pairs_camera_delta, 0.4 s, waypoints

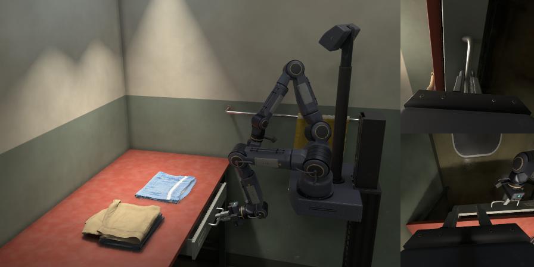R 278 147 2064, -12 93 35, -27 31 -91, 41. L 93 422 1969, -90 25 36, 34 92 21, 12. Base. Camera 1768, -2 -95 -32

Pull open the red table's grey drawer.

R: position x=+2 y=+0 z=+0 rotation rx=+0.1 ry=+0.0 rz=+0.1 | L: position x=+10 y=+0 z=-2 rotation rx=-0.1 ry=+0.3 rz=-0.5 grip=-12 | base forward=-107 left=+1 turn_left=+0.0
